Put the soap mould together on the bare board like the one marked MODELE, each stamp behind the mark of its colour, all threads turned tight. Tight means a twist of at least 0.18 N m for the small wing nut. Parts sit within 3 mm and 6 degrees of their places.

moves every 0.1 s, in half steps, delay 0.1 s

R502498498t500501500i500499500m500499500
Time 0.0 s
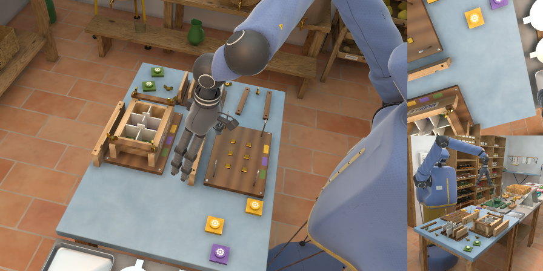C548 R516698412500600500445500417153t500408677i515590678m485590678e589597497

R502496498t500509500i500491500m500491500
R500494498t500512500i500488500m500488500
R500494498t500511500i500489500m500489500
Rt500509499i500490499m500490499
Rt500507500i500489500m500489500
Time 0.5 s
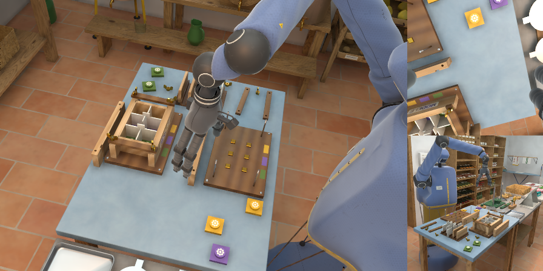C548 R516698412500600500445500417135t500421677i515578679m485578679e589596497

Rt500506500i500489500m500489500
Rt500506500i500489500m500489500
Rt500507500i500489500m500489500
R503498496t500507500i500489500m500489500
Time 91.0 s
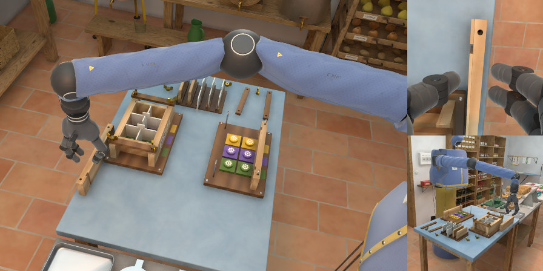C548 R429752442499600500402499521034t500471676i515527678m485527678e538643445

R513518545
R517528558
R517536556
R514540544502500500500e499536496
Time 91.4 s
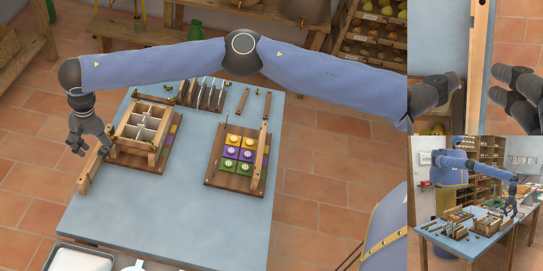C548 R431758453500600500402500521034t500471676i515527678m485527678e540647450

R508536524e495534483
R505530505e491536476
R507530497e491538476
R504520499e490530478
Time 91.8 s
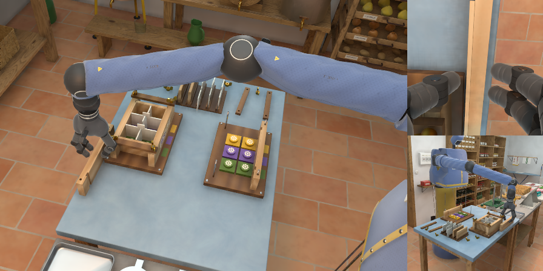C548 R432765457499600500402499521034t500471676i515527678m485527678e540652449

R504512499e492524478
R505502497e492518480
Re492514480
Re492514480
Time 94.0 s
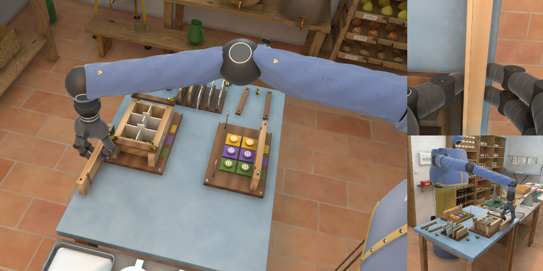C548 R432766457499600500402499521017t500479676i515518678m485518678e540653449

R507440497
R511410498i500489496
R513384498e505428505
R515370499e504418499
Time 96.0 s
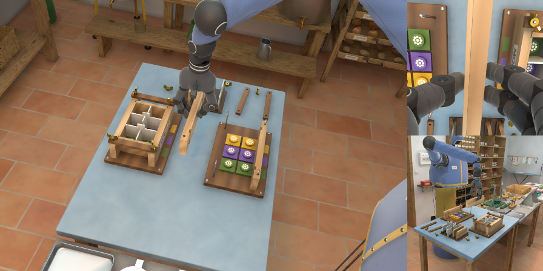C548 R519722472498600501402498521017t500479676i515518678m485518678e612603520

R619532517498500498500e592526551
R599548515e568534538
R569552510e544536527
R536544503e519532516
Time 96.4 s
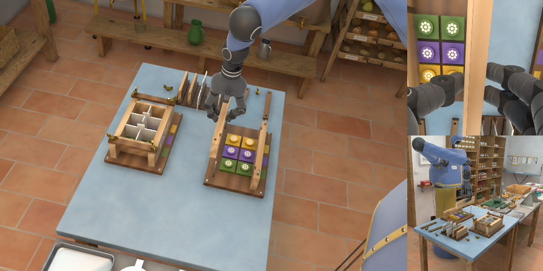C548 R539731476499600500402499521017t500479676i515518678m485518678e627609528

R513530498e503520507
R503512496e501512504
hold
hold
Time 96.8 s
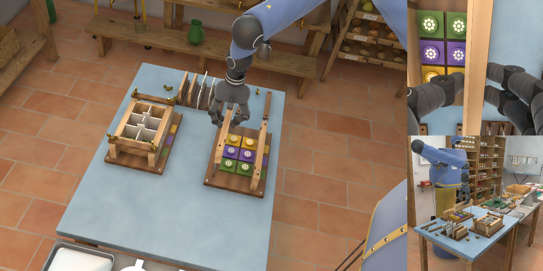C548 R541736476500600500402500521017t500479676i515518678m485518678e627611529

hold
R500496498
hold
R497496495
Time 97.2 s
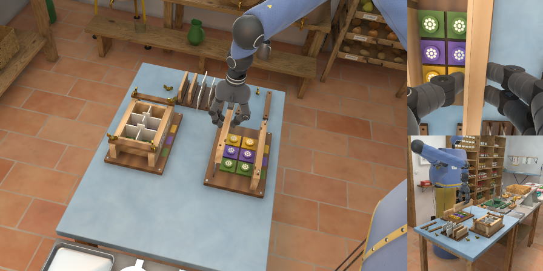C548 R541736476500600500402500521017t500479676i515518678m485518678e627611529

R497496495
hold
R500496498
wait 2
R498498498
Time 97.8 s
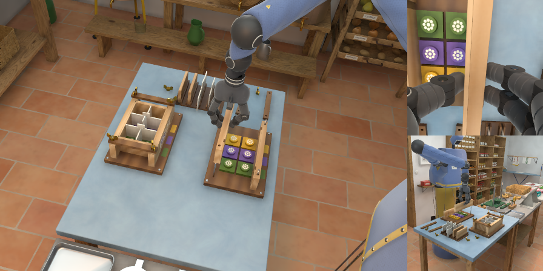C548 R540736476500600500402500521017t500479676i515518678m485518678e627611529

R498500500500498500500
R498504500
R500508498
R501510496
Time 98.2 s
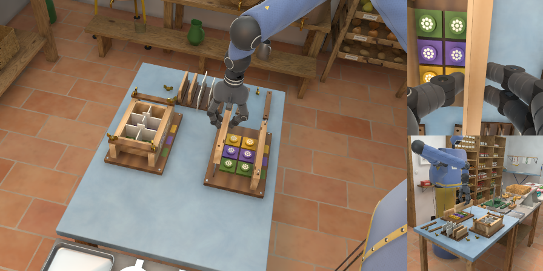C548 R539738476500600500402500520017t500479676i515518678m485518678e626612529

R501510496
hold
hold
hold
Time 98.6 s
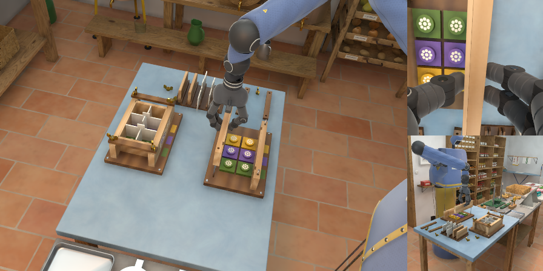C548 R539740476500600500402500520017t500479676i515518678m485518678e626614529

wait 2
R502496498
hold
R503494496
hold
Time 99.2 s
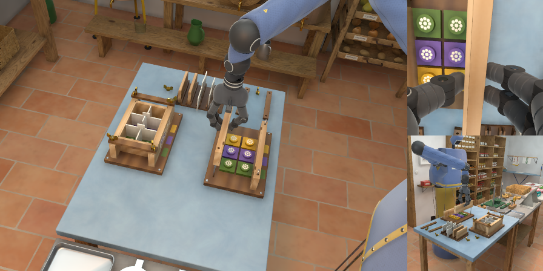C548 R540740476500600500402500520017t500479676i515518678m485518678e626614529

hold
hold
R500522498
R502542498502500502500e495526505
R502536498e495520503
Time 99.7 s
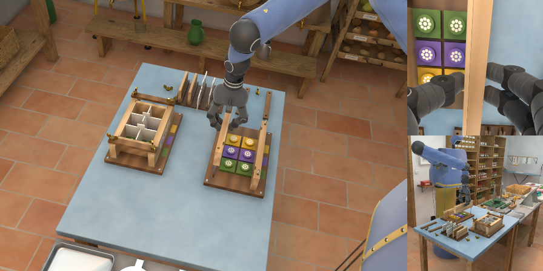C548 R540743476500600500402500520017t500479676i515518678m485518678e625616529

R501508496
hold
hold
hold
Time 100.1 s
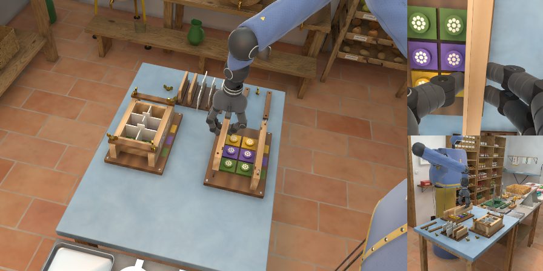C548 R540746476499600500402499520017t500479676i515518678m485518678e625616529

hold
R498508498
R498520498
R500532498
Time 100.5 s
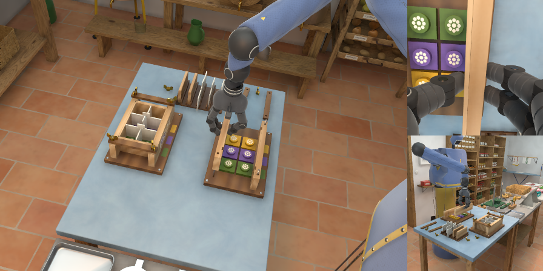C548 R540748476499600500402499520017t500479676i515518678m485518678e624618529

R500534498
R501538496
R501536496e490522500
R501528496
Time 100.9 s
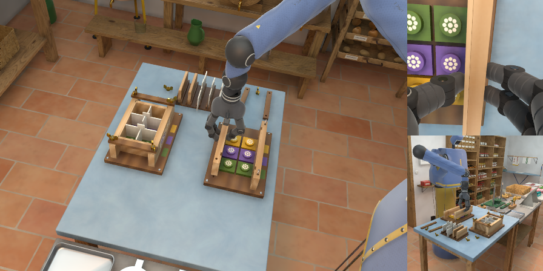C548 R539757476499600500402499520017t500479676i515518678m485518678e621623529

R500520498
R502514498
R502510498
hold
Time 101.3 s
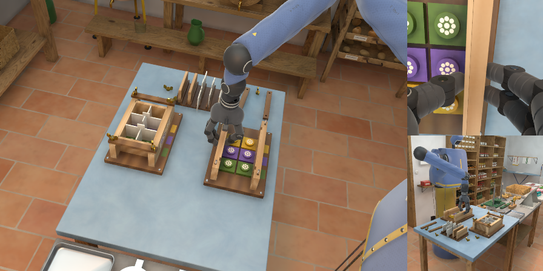C548 R539761476499600500402499520017t500479676i515518678m485518678e621625529

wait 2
R501498496t500511496i500491497m500490496
Rt500504499i500497499m500497499
Rt500499500i500501500m500501500
Rt500498500i500502500m500502500
R500498498t500497500i500503500m500503500
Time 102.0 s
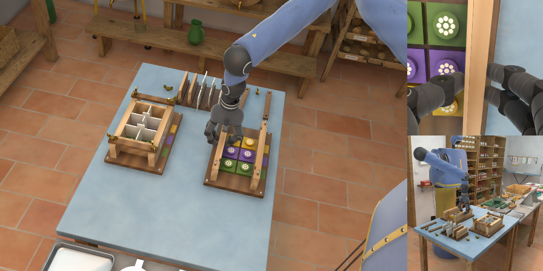C548 R539762476499600500402499520020t500477676i515520678m485520678e620626529

Rt500496500i500503500m500503500
Ri500503500m500503500
Rt500499500i500503500m500503500
R503494496
R501482496m500502500
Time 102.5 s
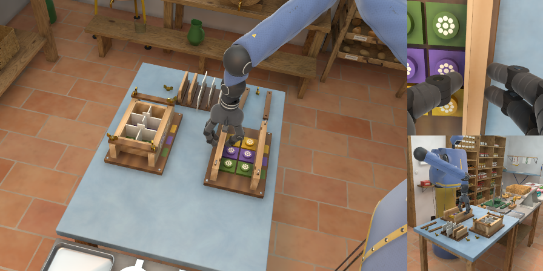C548 R539762476499600500402499520027t500474676i515524678m485524678e620626529

R500466500t500499500i500501500
R491448515t500499500e514474501
R481442533e515468499
R465456564
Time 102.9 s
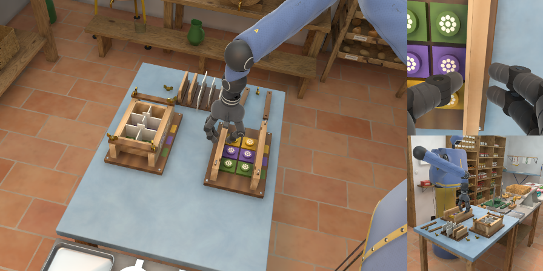C548 R538755479498600500402498520029t500474676i515525678m485525678e623620530

R454478591
R447490606e496502499
R444494607e485502495
R445494605e475504491
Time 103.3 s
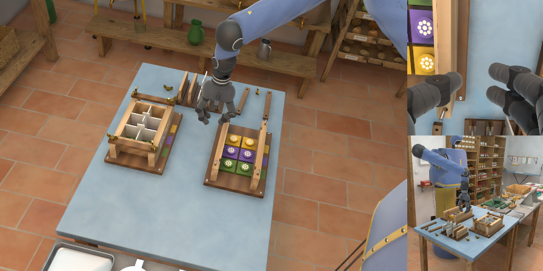C548 R528750498499600500402499520029t500473676i515525678m485525678e623619529

R447498606502500500500e471510490
R445500605502500500500e465516489
R445504605
R447508606e455544489
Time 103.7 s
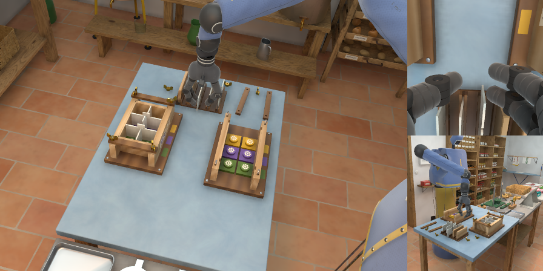C548 R516751521500600499402500520029t500473676i515525678m485525678e616621527

R447510604
R453512595
R457508581
R470504559
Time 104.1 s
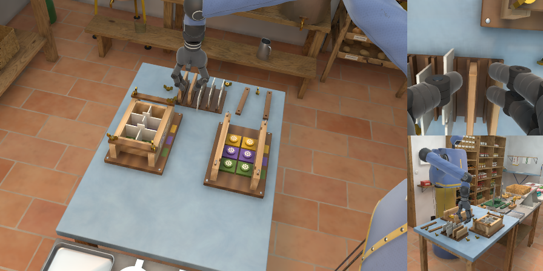C548 R504754544500600499402500520029t500473676i515525678m485525678e606628523

R481502535
R491498515
R499498504502500500500
hold
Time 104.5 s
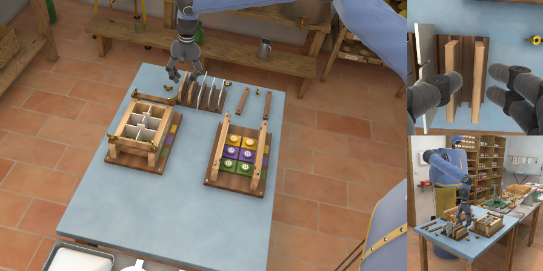C548 R502754549500600500402500520029t500473676i515525678m485525678e603630522

hold
R497514493502500500500t500504500i500496500m500496500
R493530493t500502499i500498499m500498499
R495536493t500507498i500494498m500494498
